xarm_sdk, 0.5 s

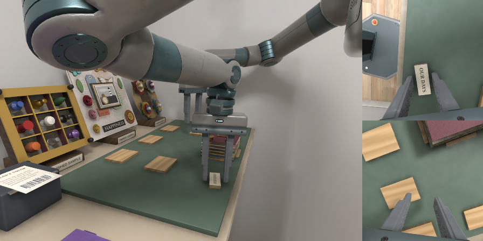R 616 -280 86, 0 0 -100, 31 95 0, 50. L 364 62 31, 0 0 -100, 91 41 0, 41. Base. Camera 173 570 295, 49 -84 -22, -86 -51 3
right.set_servo_cartesian([616.1, -280.2, 85.5, 179.8, 0.2, 161.7])
right.set_gripper_position(334)
left.set_servo_cartesian([364.2, 61.6, 30.8, -180.0, 0.2, 113.9])
left.set_gripper_position(275)
base.move(0.0, 0.0, 0.0)

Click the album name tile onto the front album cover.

right.set_servo_cartesian([616.1, -280.3, 85.5, 179.8, 0.1, 161.6])
left.set_servo_cartesian([364.2, 61.1, 29.7, -180.0, 0.1, 113.9])
left.set_gripper_position(136)
base.move(0.0, 0.1, 0.0)
